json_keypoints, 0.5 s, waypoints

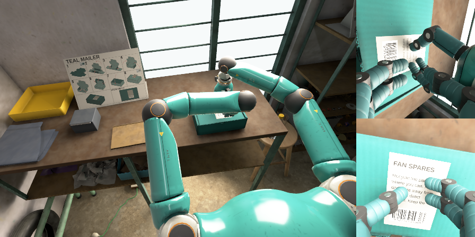R 634 -73 912, 4 0 -100, 18 -98 0, 21, tips 0 -19 143, 12 19 145, -12 19 145. L 578 -70 965, 71 -4 -71, 71 -3 71, 19, tips 0 19 145, 12 -17 146, -12 -18 147. Base. Camera -22 212 1562, 69 -7 -72, -17 -98 -7
{"right": {"points": [629.8, -73.5, 1031.9, 630.4, -52.9, 911.9, 637.7, -93.2, 912.0], "thumb": [0.0, -18.6, 143.3], "index": [11.5, 19.4, 144.9], "middle": [-11.5, 19.5, 144.7]}, "left": {"points": [493.4, -65.4, 1050.2, 592.0, -70.3, 979.2, 564.1, -68.9, 951.3], "thumb": [0.0, 18.8, 145.4], "index": [11.5, -17.4, 146.2], "middle": [-11.5, -18.2, 146.6]}, "base": [0.0, 0.0, 0.000]}

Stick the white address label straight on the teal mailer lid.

{"right": {"points": [637.5, -71.5, 1036.0, 645.2, -47.2, 916.2, 654.6, -95.4, 917.1], "thumb": [0.0, -23.0, 145.0], "index": [11.5, 21.7, 146.4], "middle": [-11.5, 21.9, 146.6]}, "left": {"points": [458.0, -37.6, 1066.3, 564.5, -50.6, 1002.1, 513.7, -38.8, 954.3], "thumb": [0.0, 38.3, 145.4], "index": [11.5, -37.8, 146.3], "middle": [-11.5, -37.3, 146.6]}}
